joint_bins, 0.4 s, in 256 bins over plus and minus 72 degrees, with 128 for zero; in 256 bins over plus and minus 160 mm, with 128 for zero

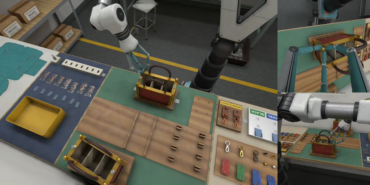R joints 45 95 -61 114 -69 70 131, 335 -326 137, -6 41 -91, 49 81 33, 10, tips 0 -13 198, 9 6 198, -9 7 198. Torso joints 387. Base. Camera 773 -84 740, -44 -28 -86, -49 87 -4

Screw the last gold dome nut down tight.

126 128 130 128 128 128 151 0 128 128 128 128 128 128 127 129 129 128 128 128 128
